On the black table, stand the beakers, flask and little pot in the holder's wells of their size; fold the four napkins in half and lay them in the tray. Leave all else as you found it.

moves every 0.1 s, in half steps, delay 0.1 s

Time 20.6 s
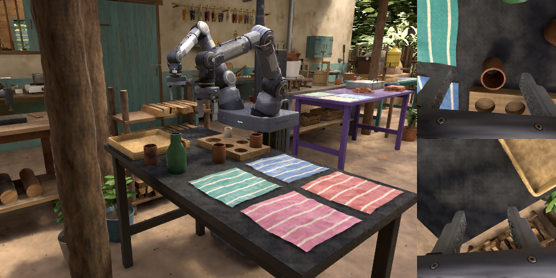C516 R456569680502600500401501487051e490472741 L500572556501600499439501579084e563490601

hold
hold
hold
hold
hold
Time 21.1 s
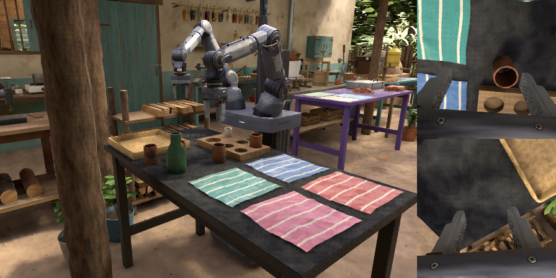C516 R460568676500600500401500485051e491473738 L507572552500600500437500578084e566491600

hold
hold
hold
L503508513
L507518524
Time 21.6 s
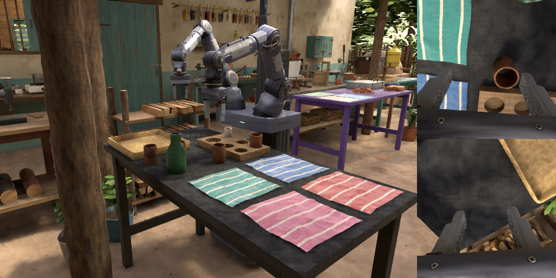C516 R460568676500600500401500485051e491472738 L507572553500600500437500578084e566490600

L510528537
L514538546
L516546557
L517550561
L517554561
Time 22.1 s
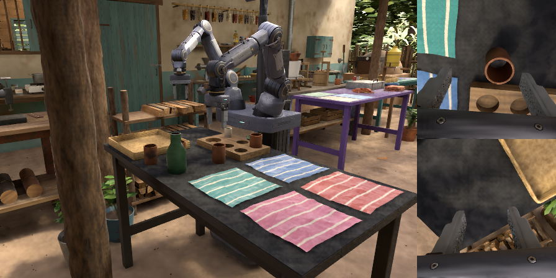C516 R460568676500600500401500485051e491472738 L510584565500600500437500578084e569487602

L517556555
L510558537
L504554517502502500500
L503542507
L503530503500500500500
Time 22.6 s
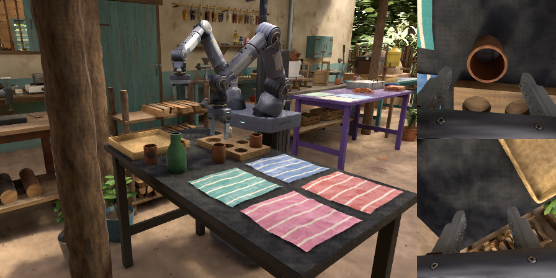C516 R460568676500600500401500485051e491473738 L512598574500600500438500578084e566489601

L502512502
hold
L502498500
hold
hold
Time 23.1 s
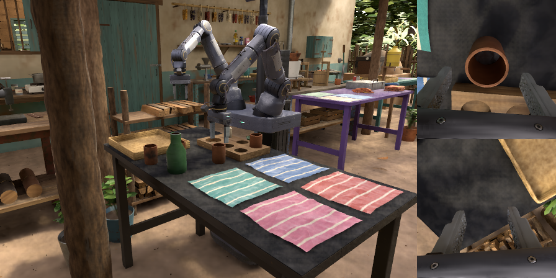C516 R460568676500600500401500485051e491472738 L513600574500600500438500578084e565489601

hold
L500510502
L500522502500500500495
L500534500
L500542500500500500494
L502546500
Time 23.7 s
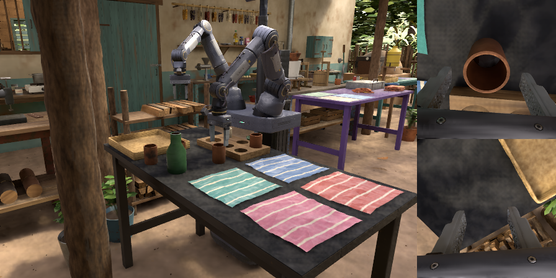C516 R460568676500600500401500485051e491472738 L512606574500600500438500578084e562493599

L500542500
L500532502500500502496
L500522502
L502510502
hold
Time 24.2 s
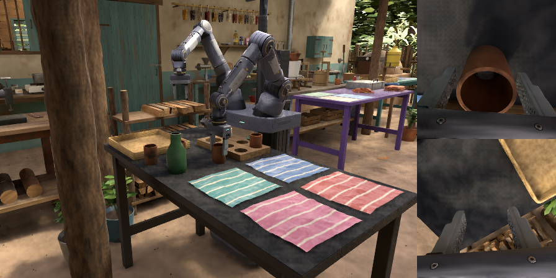C516 R460568676500600500401500485051e491472738 L512615573500600500438500578074e559497597

hold
L502498500500500500494
hold
L500498500500500500494
hold
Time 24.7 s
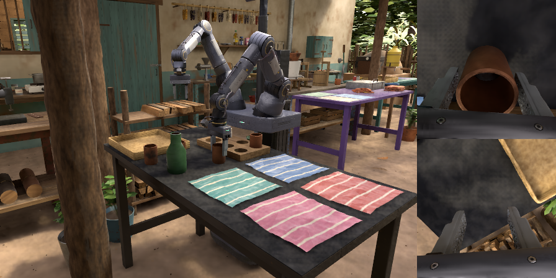C516 R460568676500600500401500485051e491472738 L512615573500600500438500578062e559498597

L502498502500500500494
hold
L502498502500500500494
hold
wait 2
L502484502
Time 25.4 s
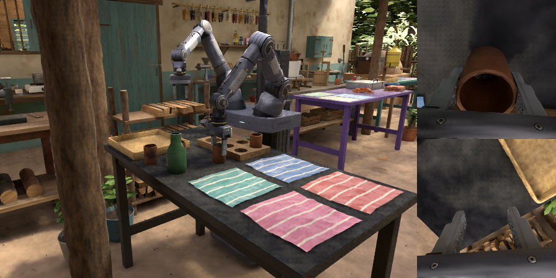C516 R460568676500600500401500485051e491472738 L512615573500600500438500578058e559497597

L502466502
L502444502
L502432509
L511440533
L520454558
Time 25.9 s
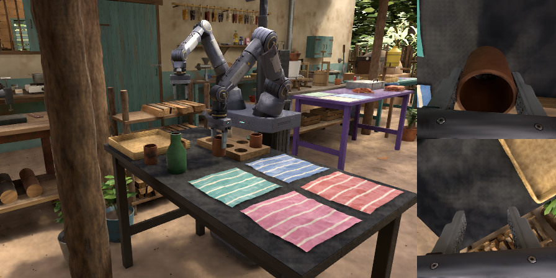C516 R460568676500600500401500485051e491472738 L512603575500600500438500578058e564489602

L527472574
L529486582
L530496587
L530496588
L534496585
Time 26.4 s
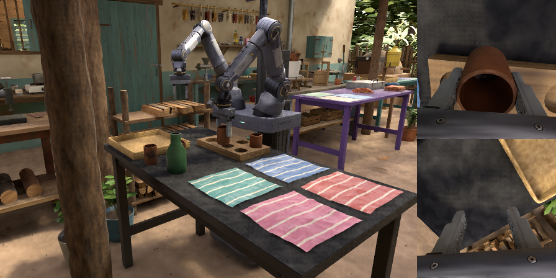C516 R460568676500600500401500485051e491473738 L519599596500600500438500578058e569480611

L542496579
L551498573
L561498567
L567498560
L569502558
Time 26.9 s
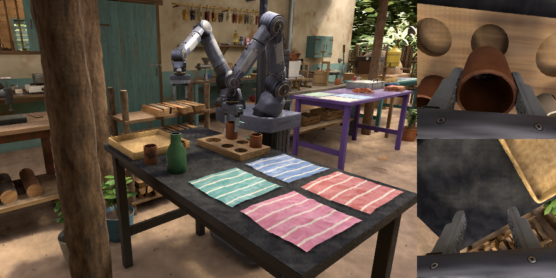C516 R460568676500600500401500485051e491473738 L532598616500600500438500578058e576473620

L557512547
L542520534
L522524519e477506495
L507522506e471510492
L502516500e479508493
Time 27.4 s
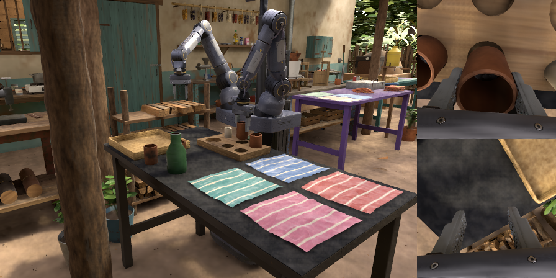C516 R460568676500600500401500485051e491472738 L543603625500600500438500578058e574473621

Le492504498
hold
hold
L504502501
L504508501
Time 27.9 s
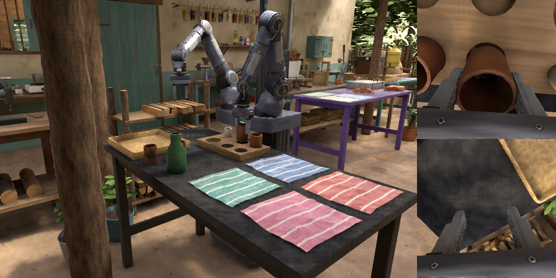C516 R460568676500600500401500485051e491472738 L543604625500600500438500578058e573473621

L503512503
L502514502
L502516500
L502516500
L502516500
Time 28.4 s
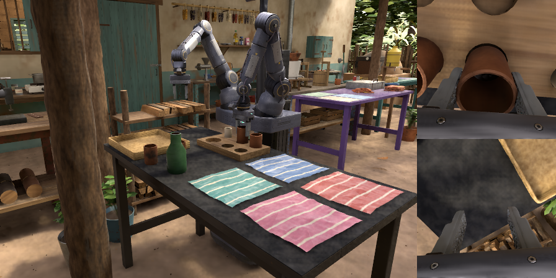C516 R460568676500600500401500485051e491473738 L544608625500600500438500578058e567475620

L500516500
L502512500
L502508502
L502504502
hold
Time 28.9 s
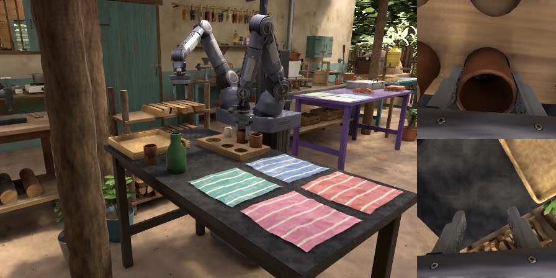C516 R460568676500600500401500485051e491472738 L544612625500600500438500578058e561477621

hold
L502500500500500500512
hold
L502498500
hold
hold
